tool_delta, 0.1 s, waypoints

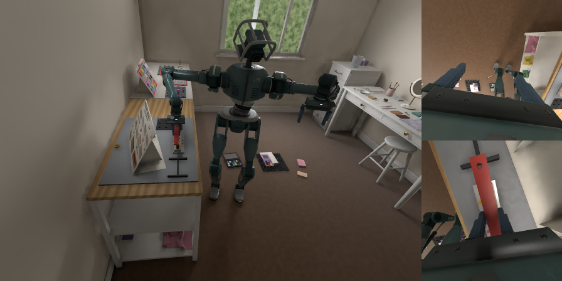R -170 785 1144, 2 98 -17, -99 0 -11, 27. L 542 506 912, 0 100 0, -99 0 13, 110. Base. Camera 906, 4 59 81, 100 -7 0

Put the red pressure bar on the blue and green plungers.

R460495506501500500490 L500500500 B500500500
